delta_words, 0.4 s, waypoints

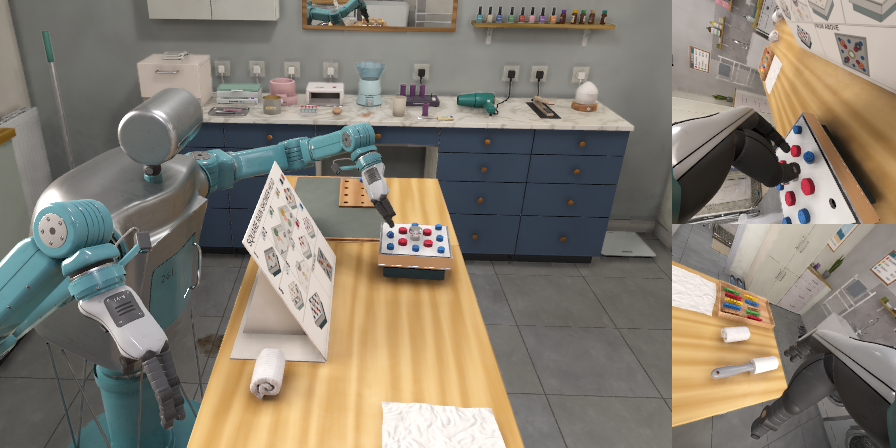R -229 515 573, 0 100 0, 71 0 -71, 96, tips 15 -12 123, 21 106 124, 4 106 125. L 140 633 1318, 45 89 2, -8 2 100, 10, tips 15 -28 124, 15 -64 125, 6 -43 73. Base. Camera 1588, 0 44 90, 100 -1 0

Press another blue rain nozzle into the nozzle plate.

R right 0 L down 4 tipaway 1 cw 8 tipright 3 open 4t500502501i499497501m500499501 B500500500
